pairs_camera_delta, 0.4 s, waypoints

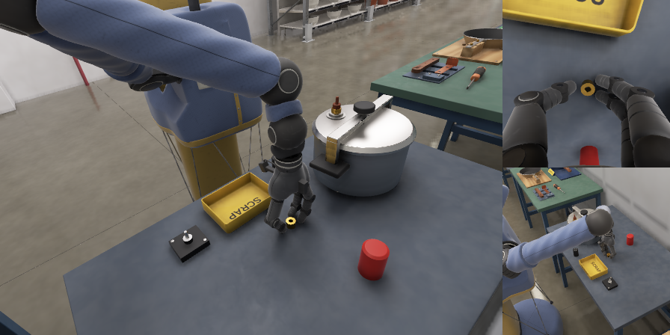R 98 135 712, 10 80 60, 73 -47 50, 33, tips 0 -29 176, 15 25 178, -15 28 178. Base. Camera 1322, -10 -80 -59

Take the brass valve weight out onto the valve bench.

position x=-1 y=-6 z=-5 grip=-16 thumb thumb_x=+0 thumb_y=+1 thumb_z=+1 index index_x=+0 index_y=+1 index_z=+1 middle middle_x=+0 middle_y=-2 middle_z=+1 | base forward=+0 left=+0 turn_left=+0.0
